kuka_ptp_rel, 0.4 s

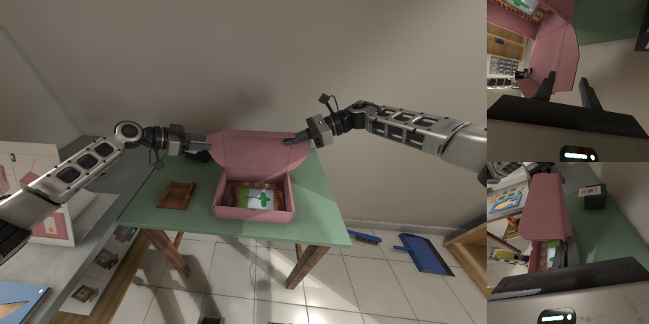R joints 86 36 -98 57 -23 65 -88, 577 -109 207, 2 88 -47, 100 -3 -2, 3. L joints 43 48 -39 90 103 -47 133, 568 167 195, 48 -78 -40, 85 53 0, 46. Torso joints 375. Base. Head 4 41. Camera 124 6 506, 75 5 -66, 7 -100 0

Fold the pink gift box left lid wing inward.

R: GRIP(0.0)
L: PTP_REL {A1 -5.61, A2 3.74, A3 -2.12, A4 11.27, A5 -7.61, A6 13.67, A7 11.62}
